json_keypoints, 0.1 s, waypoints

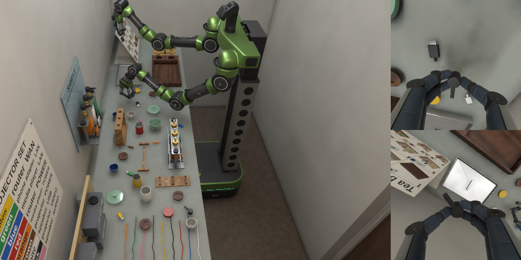R 724 -498 321, 0 0 -100, -60 80 0, 14, tips 0 -16 145, 12 15 146, -12 15 146. L 662 -88 55, -3 -15 -99, 99 15 -6, 13, tips 0 14 144, 12 -16 146, -12 -16 146. Base. Camera 455 1545 1288, -13 -71 -69, -99 11 7
{"right": {"points": [724.0, -498.4, 440.7, 733.6, -511.8, 320.7, 713.4, -484.7, 320.8], "thumb": [0.0, -15.9, 145.2], "index": [11.5, 15.2, 145.5], "middle": [-11.5, 15.0, 146.1]}, "left": {"points": [665.8, -69.9, 173.2, 678.0, -85.0, 53.7, 645.5, -90.1, 55.5], "thumb": [0.0, 14.4, 143.8], "index": [11.5, -15.8, 146.1], "middle": [-11.5, -15.5, 146.0]}, "base": [0.0, 0.0, 0.000]}

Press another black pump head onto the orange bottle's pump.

{"right": {"points": [723.7, -497.9, 485.8, 729.3, -506.2, 365.8, 717.1, -490.3, 365.8], "thumb": [0.0, -1.5, 139.9], "index": [11.5, 4.1, 140.8], "middle": [-11.5, 2.0, 141.2]}, "left": {"points": [664.6, -70.6, 218.2, 671.0, -86.1, 98.9, 651.3, -89.2, 100.0], "thumb": [0.0, -10.6, 130.8], "index": [11.5, 6.0, 136.2], "middle": [-11.5, 7.3, 135.2]}, "base": [0.0, -0.1, 0.000]}
